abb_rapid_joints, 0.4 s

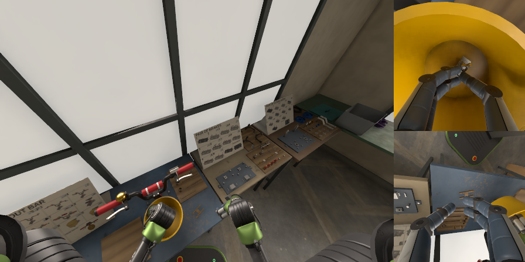R joints -21 -30 138 -20 -80 -110, 324 -125 943, 10 35 -93, -73 66 17, 14, tips 0 -16 145, 12 15 147, -12 15 147. L joints -26 -29 128 -37 -95 -98, 284 187 876, -3 -4 -100, 49 87 -5, 0, tips 0 7 145, 12 -6 146, -12 -4 145. Torso joints 693. Base. Camera 113 1 1703, 72 1 -69, 1 -100 0
T_ROB_R: MoveAbsJ [-20.7,-30.2,138.4,-20.1,-79.7,-110.1], vmax, fine, tool0;
T_ROB_R: g_MoveTo 13.7;
T_ROB_R: Set_thumb [0.0,-15.9,145.4];
T_ROB_R: Set_index [11.5,14.9,146.7];
T_ROB_R: Set_middle [-11.5,14.9,146.5];
T_ROB_L: MoveAbsJ [-26.2,-29.2,127.7,-37.1,-94.7,-97.8], vmax, fine, tool0;
T_ROB_L: g_MoveTo 0.0;
T_ROB_L: Set_thumb [0.0,7.1,144.7];
T_ROB_L: Set_index [11.5,-6.1,146.4];
T_ROB_L: Set_middle [-11.5,-3.7,145.0];
Set_torso [693.2];
Set_base [0.0,0.0,0.0];

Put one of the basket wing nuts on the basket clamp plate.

T_ROB_R: g_MoveTo 13.9;
T_ROB_R: Set_thumb [0.0,-16.2,145.5];
T_ROB_R: Set_index [11.5,14.8,146.4];
T_ROB_R: Set_middle [-11.5,14.9,146.1];
T_ROB_L: MoveAbsJ [-26.3,-29.4,126.9,-37.1,-94.0,-97.1], vmax, fine, tool0;
T_ROB_L: Set_thumb [0.0,3.7,143.5];
T_ROB_L: Set_index [11.5,-0.5,144.3];
T_ROB_L: Set_middle [-11.5,-2.3,144.4];
Set_base [0.0,0.1,0.0];
